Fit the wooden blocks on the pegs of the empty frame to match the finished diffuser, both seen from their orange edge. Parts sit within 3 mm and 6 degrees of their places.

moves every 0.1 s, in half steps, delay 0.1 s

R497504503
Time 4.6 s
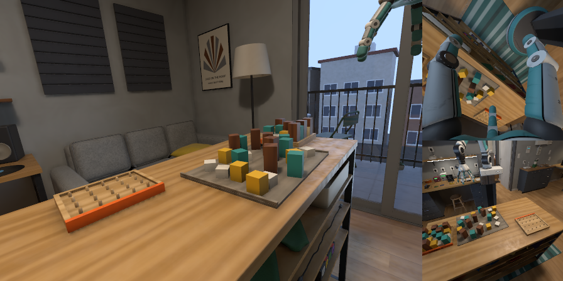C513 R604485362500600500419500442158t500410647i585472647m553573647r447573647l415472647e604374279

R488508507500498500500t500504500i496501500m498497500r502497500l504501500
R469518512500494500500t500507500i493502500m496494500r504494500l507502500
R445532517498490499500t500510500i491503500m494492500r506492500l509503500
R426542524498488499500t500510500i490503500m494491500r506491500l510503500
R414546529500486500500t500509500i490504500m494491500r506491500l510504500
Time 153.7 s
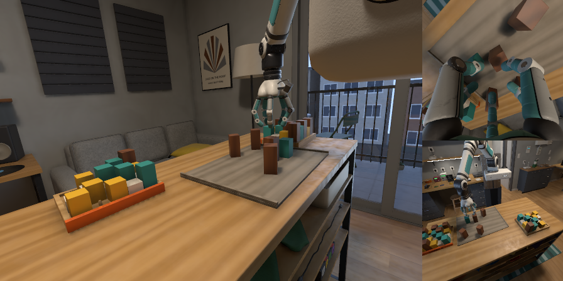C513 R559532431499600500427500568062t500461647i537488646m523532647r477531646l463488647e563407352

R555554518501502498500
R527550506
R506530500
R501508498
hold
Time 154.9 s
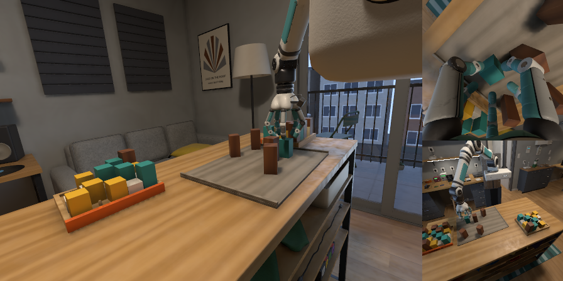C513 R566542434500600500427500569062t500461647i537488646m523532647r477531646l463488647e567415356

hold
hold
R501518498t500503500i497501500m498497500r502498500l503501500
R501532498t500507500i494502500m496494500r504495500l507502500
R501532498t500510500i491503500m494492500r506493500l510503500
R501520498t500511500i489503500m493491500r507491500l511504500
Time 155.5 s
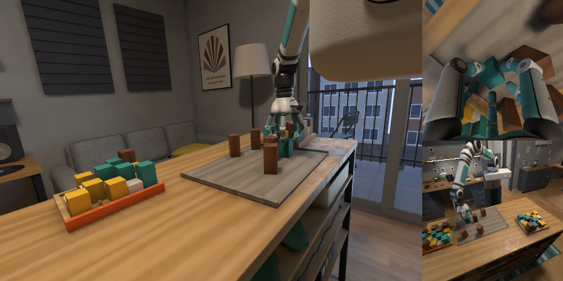C513 R566547434500600500427500569051t500467647i533490646m520527647r480527646l468490647e566418358

R501510496t500502499i497501499m497496498r502497499l504501498
Rt500506498i492502497m495492497r505493497l508503497
Rt500509495i489504494m493489493r507490494l512504494
Rt500512495i487504494m492488494r508489494l513504494
R499496498r506490495l512503495
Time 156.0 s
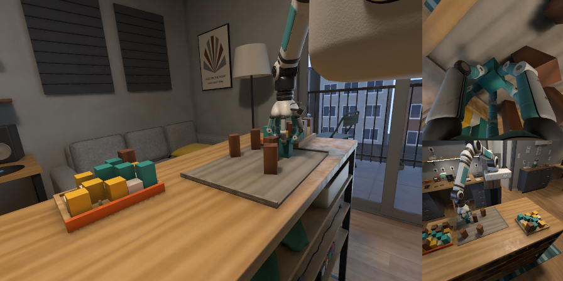C513 R566548434500600500427500569039t500471646i526492645m515522645r485523645l475492645e567418358

R499472498m494489495
R497440497m495489495r504490496
R491410493
R480392490
R459388482
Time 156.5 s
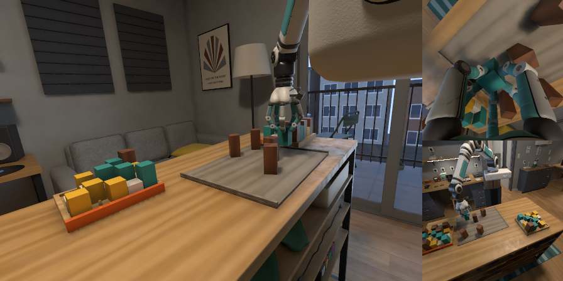C513 R564530433500600500427500569039t500471646i526492645m515522645r485522645l475492645e566407351

R439400472i489503495m496489495r503490496
R415432461
R394464455
R385486450i488502495m497489496l512502495
R385496450500502500500
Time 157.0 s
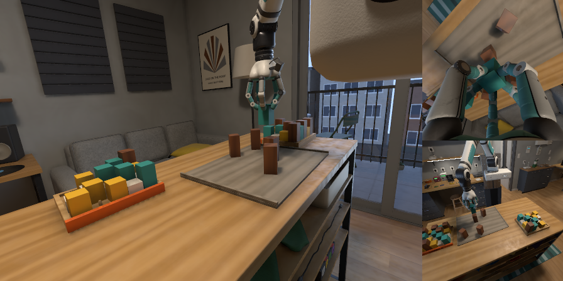C513 R540513423500600500427500569039t500471646i526492645m515522645r485522645l475492645e555394340

R385500450
R385502450
R385500450
R385500450498502501500m498489495r502490496
R386502449
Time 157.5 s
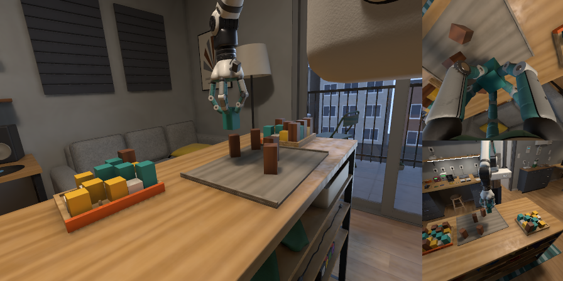C513 R508513410501600500429501570039t500471646i526491645m515522645r485522645l475492645e542393334

R385502450
R385500450
R385500450
R387502451499502502500m499489496r501490497
R387502451
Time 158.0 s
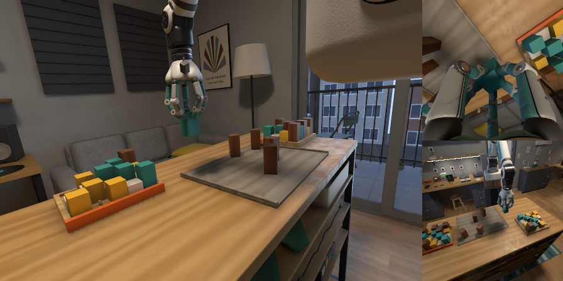C513 R475513396501600499429501571039t500471646i526491645m515522645r485522645l475492645e527396329

R387502451
R385502450500500500500
R387504451500502500500
R387508451
R389510452
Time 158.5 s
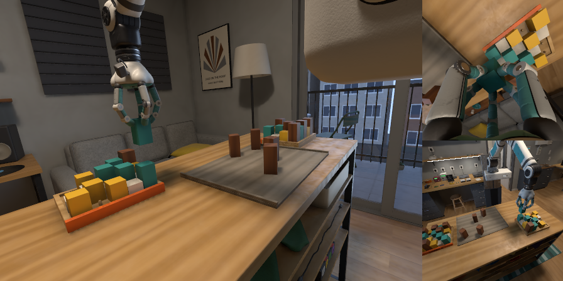C513 R443514383501600499430501571039t500471646i526491645m515522645r484522645l475491645e512405325

R389514452
R389518453499502502500i487503495m500489497r500490497l512502495
R390524454
R404534458
R421540465
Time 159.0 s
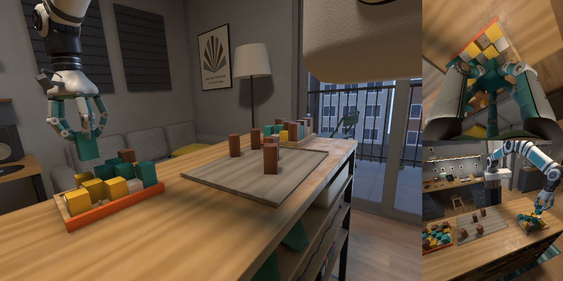C513 R413520370502600499431502572039t500471646i526491645m516522646r484522645l475491645e495427321

R450542477
R476540489
R493524496
R501508498
hold
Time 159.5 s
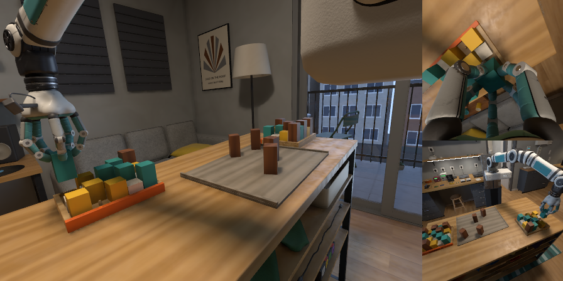C513 R404528367501600499431501572039t500471646i526491645m516522646r484522645l475491645e491439320

Rt500512495i487502494m501489496r499490497
hold
hold
R506498502
hold
R506498500
